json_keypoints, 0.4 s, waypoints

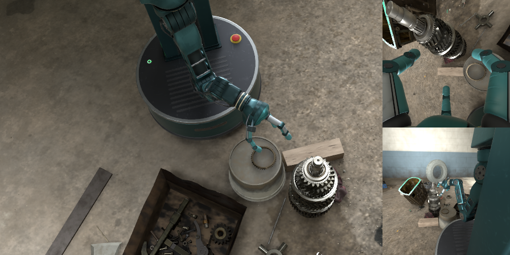R 481 210 450, 53 38 -76, -45 -63 -63, 112, tips 0 -65 153, 56 32 153, -56 32 153. Camera 1080 77 1909, -43 -8 -90, 19 97 -18
{"arm": {"points": [417.7, 164.1, 541.4, 510.7, 251.6, 491.8, 451.2, 168.1, 408.7], "thumb": [0.0, -64.5, 152.5], "index": [55.5, 32.1, 153.0], "middle": [-55.6, 32.1, 152.7]}}

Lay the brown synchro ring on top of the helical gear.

{"arm": {"points": [394.7, 126.1, 390.8, 487.4, 219.6, 352.3, 423.9, 149.9, 258.9], "index": [56.4, 32.8, 152.9], "middle": [-55.8, 32.4, 152.7]}}
